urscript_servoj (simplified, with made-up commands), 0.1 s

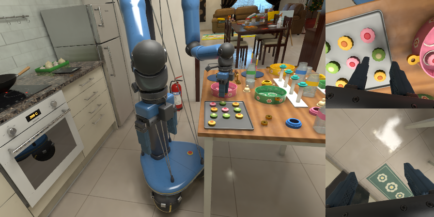R joints 37 29 85 0 -114 -37, 491 -525 201, 0 0 -100, 0 100 0, 94. L joints -25 -3 107 0 -104 33, 381 73 77, -1 0 -100, -13 99 1, 43. Torso joints 803. Base. Camera 800 -799 519, -63 61 -48, 73 68 -10
right: servoj([0.6449, 0.5095, 1.4821, -0.0008, -1.9914, -0.6452])
right: rq_move(0)
left: servoj([-0.4440, -0.0551, 1.8610, -0.0011, -1.8142, 0.5700])
left: rq_move(140)
set_torso([0.803])
set_base([0.000, 0.000, 0.0000])

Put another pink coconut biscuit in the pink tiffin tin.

left: servoj([-0.4999, 0.0501, 1.7288, 0.0022, -1.7819, 0.6694])
set_base([0.000, 0.000, -0.0001])
